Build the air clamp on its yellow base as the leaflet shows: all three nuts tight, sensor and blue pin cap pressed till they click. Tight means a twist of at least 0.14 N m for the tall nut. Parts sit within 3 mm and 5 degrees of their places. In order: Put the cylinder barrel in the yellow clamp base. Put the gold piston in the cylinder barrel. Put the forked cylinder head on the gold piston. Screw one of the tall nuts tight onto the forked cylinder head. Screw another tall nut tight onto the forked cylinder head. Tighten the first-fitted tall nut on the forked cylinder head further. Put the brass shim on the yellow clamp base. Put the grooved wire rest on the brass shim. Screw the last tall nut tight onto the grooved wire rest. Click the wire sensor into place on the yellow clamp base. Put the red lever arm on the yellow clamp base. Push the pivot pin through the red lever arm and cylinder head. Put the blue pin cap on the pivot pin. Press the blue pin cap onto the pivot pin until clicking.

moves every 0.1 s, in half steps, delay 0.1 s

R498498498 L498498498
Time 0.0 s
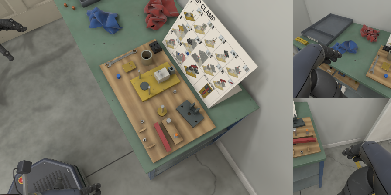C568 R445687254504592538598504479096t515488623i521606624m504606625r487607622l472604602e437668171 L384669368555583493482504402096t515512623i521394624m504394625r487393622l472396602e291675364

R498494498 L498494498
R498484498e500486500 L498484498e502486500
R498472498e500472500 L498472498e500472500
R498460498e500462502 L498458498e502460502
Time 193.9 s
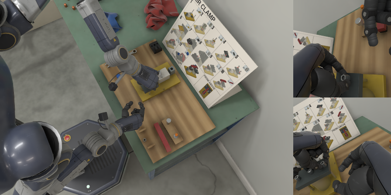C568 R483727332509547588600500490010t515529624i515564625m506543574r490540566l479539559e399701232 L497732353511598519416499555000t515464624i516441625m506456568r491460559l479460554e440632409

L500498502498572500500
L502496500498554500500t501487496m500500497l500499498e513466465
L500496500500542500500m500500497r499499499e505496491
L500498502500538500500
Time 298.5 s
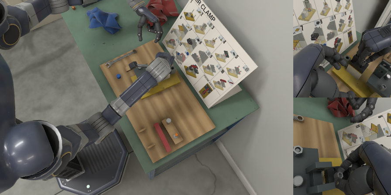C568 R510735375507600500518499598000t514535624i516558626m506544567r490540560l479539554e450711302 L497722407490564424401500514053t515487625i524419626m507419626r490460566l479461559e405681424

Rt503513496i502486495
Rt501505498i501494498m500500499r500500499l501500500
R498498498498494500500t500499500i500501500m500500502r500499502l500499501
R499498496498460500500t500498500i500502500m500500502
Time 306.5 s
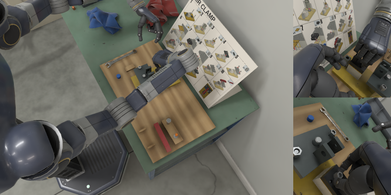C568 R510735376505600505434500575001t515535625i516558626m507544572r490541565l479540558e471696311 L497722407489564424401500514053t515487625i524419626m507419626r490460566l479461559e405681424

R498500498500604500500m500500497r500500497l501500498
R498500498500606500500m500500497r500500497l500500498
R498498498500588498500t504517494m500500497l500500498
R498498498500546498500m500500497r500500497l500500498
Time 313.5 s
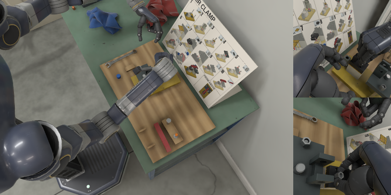C568 R510736375508600500486501599004t514533624i516561626m507544567r491540559l479539554e455709303 L497722407490564424401500514053t515487625i524419626m507419626r490460566l479461559e405681424

R501498496502398502500i500503500
R503496496502402500500t501499500i500503500m500500501r500500502l500500501
R501496496502414500500t501500500i499501499m500500502l500500502
R499496496500448500500
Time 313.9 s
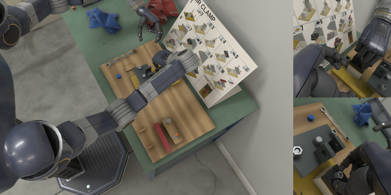C568 R510736376504600506422500562009t514530624i516564626m507544568r491540560l479539554e472696310 L497722407490564424401500514053t515487625i524419626m507419626r490460566l479461559e405681424

Rm500500502r500500502l500500502
R499498496500498500500m500500502
Rr500500502l501500502
Rm500500502r499500502
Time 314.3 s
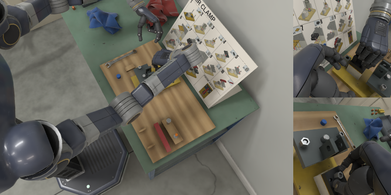C568 R510735375503600506413500550009t515530624i515564625m507544570r491540563l478539557e477689313 L497722407490564424401500514053t515487625i524419626m507419626r490460566l479461559e405681424

Rt500503500i500497500m499500504r499501503l500500503
R498498498500502500500t500504500i500496500l500500502
R498498498500504500500i500496500
Rt500503500i500496500m500500501r500500501
R499500496500508500500t500503500i500500501
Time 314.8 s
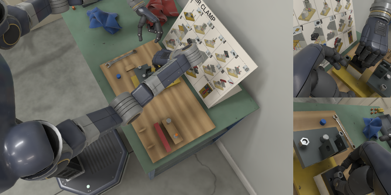C568 R510735375503600506414500551004t515534624i515561625m506544574r490540566l479539560e477689313 L497722407490564424401500514053t515487625i524419626m507419626r490460566l479461559e405681424

R496500497500540500500t500503500i500501500
R496500497500574500500t501501500i501496499
R496500497500594500500t501507498i501490497m500500498r500500498l500500499
R496500497500602498500t502513495i502485495m500500497r500500497l501500497e419566469
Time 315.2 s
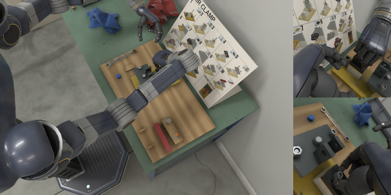C568 R510736375505600504433500574003t514535624i516561626m506544575r490540566l479539560e470698309 L497722407489564424401500514053t515487625i524419626m507419626r490460566l479461559e405681424

R496500497500606498500t502515494i502484494m500500497
R498498498502604500500t503516494i503484494m500500497r500500497
R498498498502568500500t503515495m500500497r500500497l501500497
R498498498500526498500m500500497
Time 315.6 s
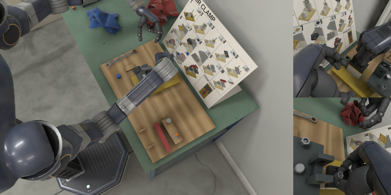C568 R510736375507600500506500600000t514536624i516559625m506544571r490540563l479539557e453710302 L497722407490564424401500514053t515487625i524419626m507419626r490460566l479461559e405681424

Rm500500497r500500497
Rt503513496i502486495m500500497r500501497l500500498
Rt502508498i501491497r500500498
R498498498500498500500t501504499i500496499m500500501r499500500l500500499
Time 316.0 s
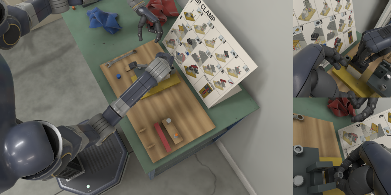C568 R510736375507600499518500598001t514536624i516559625m506544568r490540560l479539554e451711301 L497722407489564424401500514053t515487625i524419626m507419626r490460566l479461559e405681424

R498498498500494502500t500500499i500501500r500500502l500500501
R499498496500462502500t500499500i500502500r500500502
R499498496500420500500t500497500i500503500
R500498498500400500500
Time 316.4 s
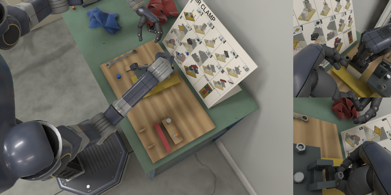C568 R510736375507600500505500600003t514534624i516561626m506544569r490540560l479539554e454710302 L497722407490564424401500514053t515487625i524419626m507419626r490460566l479461559e405681424

R503498496500396500500
R501498496502400500500
R501498496502406500500i500501500m500500501r500500501l501500501
R501496496500430500500t501499500m500500502r500500502l501500502
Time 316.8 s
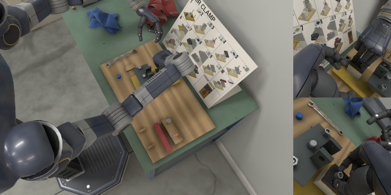C568 R510736375505600505434500575007t514532624i516562626m506544569r490540561l479539554e470698308 L497722407490564424401500514053t515487625i524419626m507419626r490460566l479461559e405681424

R499496496500468500500i499501500m500500502l500500502
R497498494500492500500m500500502r500500502l500500502
Rm500500502r500500502l500500502
Rm500500502r500500502
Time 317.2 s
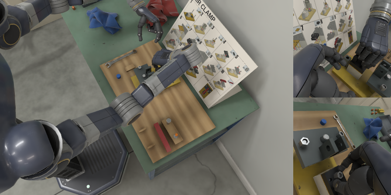C568 R510735375503600506413500550008t515531624i515563626m506544571r490540563l479539557e477689312 L497722407490564424401500514053t515487625i524419626m507419626r490460566l479461559e405681424

R500500498500502500500t500504500i500494500m500499503r500500503l500500502
R500500500500504500500l500500502
R498498498i501494500
Rt500504500i500499499
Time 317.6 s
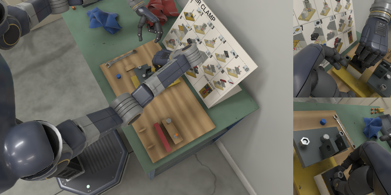C568 R510736375503600506414500551004t515533624i515561626m506543574r490540566l479539559e477689312 L497722407490564424401500514053t515487625i524419626m507419626r490460566l479461559e405681424

R499500496500522500500t500499500i500497499
R498500498500560500500t501505498i501491497m500500499r500500499l500500499e454554482
R496498497500586500500t502510496i503485495m500500497r500500497l501500497
R496498497500598500500t502515495i503482494
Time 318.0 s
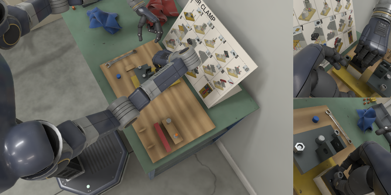C568 R510736376504600505427500569002t515534624i516559626m506543574r490540566l478539560e472696310 L497722407490564424401500514053t515487625i524419626m507419626r490460566l479461559e405681424

R498498498500604500500m500500497r500500497l501501497
R498498498500606498500m500500497r500500497l501501497
R498498498502588498500m500500497r500500497
R498498498502548500500m500500497r500500497l500500498
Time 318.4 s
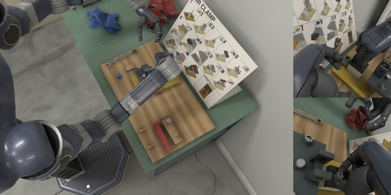C568 R510736376507600500497500600001t514535624i516558626m506543570r490540562l479540556e456709303 L497722407490564424401500514053t515487625i524419626m507419626r490460566l479461559e405681424

R498498498500514500500t503514495m500500497r500500497l500500498
hold
Rm500500497r500501498l500501498
R499498496t502509498i502490497m500500499l500500499
